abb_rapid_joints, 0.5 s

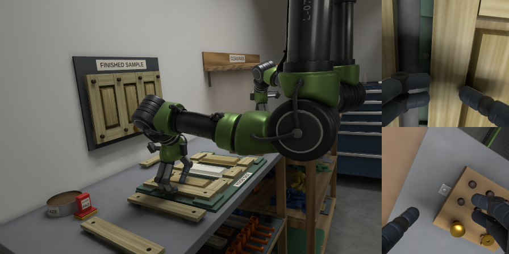R joints 32 -9 121 -16 -75 -157, 388 -443 92, 0 0 -100, -56 83 0, 65, tips 0 -42 146, 12 40 147, -12 40 147. L joints 0 -5 104 41 -97 95, 432 150 16, 1 -1 -100, 0 -100 1, 30, tips 0 23 128, 12 -24 131, -12 -24 131. Torso joints 716. Base. Camera 3 678 320, 56 -81 -19, -83 -55 -9
T_ROB_R: MoveAbsJ [31.6,-8.7,120.8,-15.8,-75.0,-156.5], vmax, fine, tool0;
T_ROB_R: g_MoveTo 64.7;
T_ROB_R: Set_thumb [0.0,-41.6,145.6];
T_ROB_R: Set_index [11.5,40.2,146.8];
T_ROB_R: Set_middle [-11.5,40.1,146.8];
T_ROB_L: MoveAbsJ [0.4,-5.0,104.3,41.0,-96.9,95.1], vmax, fine, tool0;
T_ROB_L: g_MoveTo 30.4;
T_ROB_L: Set_thumb [0.0,23.4,128.2];
T_ROB_L: Set_index [11.5,-24.0,130.8];
T_ROB_L: Set_middle [-11.5,-24.1,130.5];
Set_torso [716.3];
Set_base [0.0,0.0,0.0];

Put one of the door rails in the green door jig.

T_ROB_R: Set_thumb [0.0,-41.6,145.7];
T_ROB_R: Set_index [11.5,41.0,146.8];
T_ROB_R: Set_middle [-11.5,41.0,146.8];
T_ROB_L: MoveAbsJ [0.5,-5.0,106.1,41.1,-98.4,96.3], vmax, fine, tool0;
T_ROB_L: g_MoveTo 36.3;
T_ROB_L: Set_thumb [0.0,26.9,128.2];
T_ROB_L: Set_index [11.5,-26.1,130.9];
T_ROB_L: Set_middle [-11.5,-26.2,130.6];
Set_base [0.0,0.1,0.0];
